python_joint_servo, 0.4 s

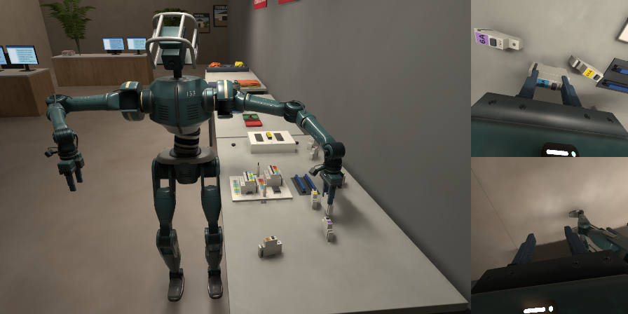R joints 109 91 -120 120 -96 81 -61, 331 -413 145, -1 -1 -100, -100 0 1, 58. L joints 71 72 -86 59 -88 76 -103, 433 610 95, 0 0 -100, -100 -3 0, 43. Torso joints 487. Base. Camera 1430 165 752, -91 6 -42, 7 100 0
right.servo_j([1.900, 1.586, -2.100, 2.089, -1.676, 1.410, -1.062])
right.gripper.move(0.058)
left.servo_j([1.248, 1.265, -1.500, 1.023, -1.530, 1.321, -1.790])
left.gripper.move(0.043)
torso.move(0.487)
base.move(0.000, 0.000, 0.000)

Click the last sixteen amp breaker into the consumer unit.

left.servo_j([1.310, 1.559, -1.454, 1.553, -1.570, 1.437, -1.097])
left.gripper.move(0.032)
